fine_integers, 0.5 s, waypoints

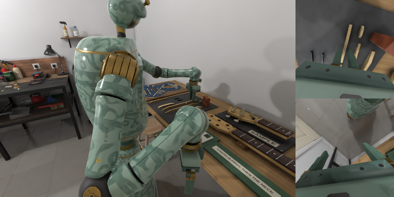R 242 -361 86, -1 1 -100, 18 98 1, 110. L 534 291 36, 0 0 -100, 33 -94 0, 19. Base. Camera 101 -662 511, 7 90 -42, 99 -10 -4
24157,-36091,8564,-2792,-31226,-100,11000,53365,29068,3632,30959,5322,36,1897,0,0,0

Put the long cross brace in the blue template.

24164,-36099,8562,-2791,-31226,-99,11000,53392,29050,1807,30974,5324,-51,1896,-14,14,2
